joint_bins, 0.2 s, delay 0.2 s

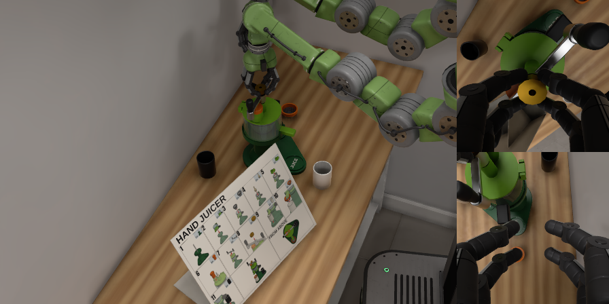R joints 20 41 50 20 148 149 129, 647 -287 321, 8 44 -90, 95 -30 -6, 27, tips 19 -22 147, 18 22 146, -18 22 146, -18 -22 146. L joints -31 54 42 10 131 133 -173, 602 -120 309, 1 0 -100, -91 -42 -1, 10, tips 19 12 146, 18 -14 146, -18 -14 147, -18 13 146. Torso joints 834. Base. Camera 337 1259 1572, 18 -65 -74, -98 -19 -8

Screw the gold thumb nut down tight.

128 129 127 128 128 128 128 55 128 128 128 128 128 128 128 128 128 128 128 128 128 128 124 133 126 131 149 50 128 130 128 128 126 128 128 125 128 128 130 128 128 128 128 128
